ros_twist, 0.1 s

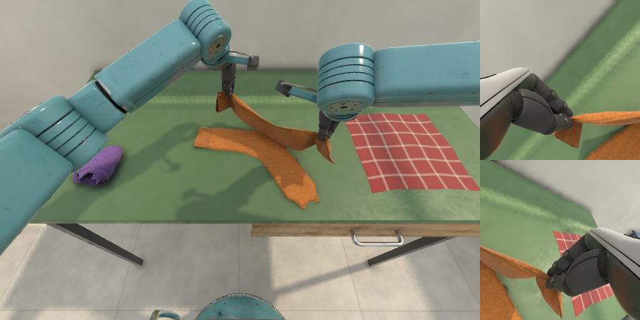R 501 -195 928, 1 -1 -100, 75 -66 1, 0, tips 16 36 125, 22 48 125, 8 48 126. L 660 30 929, 1 0 -100, -99 13 -1, 0, tips 14 -38 125, 22 -48 125, 3 -48 125. Base. Head 0 54. Camera 168 0 1286, 58 0 -81, 0 -100 0

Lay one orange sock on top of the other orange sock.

right_twist: {linear: {x: -0.116, y: 0.087, z: -0.136}, angular: {x: -0.05, y: -0.03, z: 0.01}}
right_gripper: {position: 0.000}
right_thumb: {thumb_x: 0.000, thumb_y: 0.000, thumb_z: 0.000}
right_index: {index_x: 0.000, index_y: 0.000, index_z: 0.000}
right_middle: {middle_x: 0.000, middle_y: 0.000, middle_z: 0.000}
left_twist: {linear: {x: -0.114, y: 0.080, z: -0.149}, angular: {x: 0.00, y: -0.18, z: -0.08}}
left_gripper: {position: 0.000}
left_thumb: {thumb_x: 0.000, thumb_y: 0.000, thumb_z: 0.000}
left_index: {index_x: 0.000, index_y: 0.000, index_z: 0.000}
left_middle: {middle_x: 0.000, middle_y: 0.000, middle_z: 0.000}
cmd_vel: {linear: {x: 0.000, y: 0.000}, angular: {z: 0.00}}
head: {pan: 0.00, tilt: 0.00}
